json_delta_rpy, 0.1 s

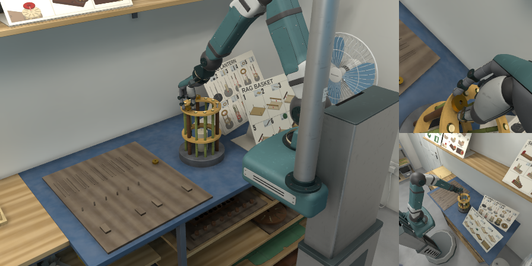R 577 31 1099, 0 0 -100, 100 3 0, 4, tips 3 33 124, 27 59 126, 7 45 69. Base. Camera -541 906 1764, 67 -56 -48, -65 -76 -2

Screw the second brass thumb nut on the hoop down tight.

{"arm": {"grip": 0.00, "thumb": {"thumb_x": 1.5, "thumb_y": 0.3, "thumb_z": -0.6}}}
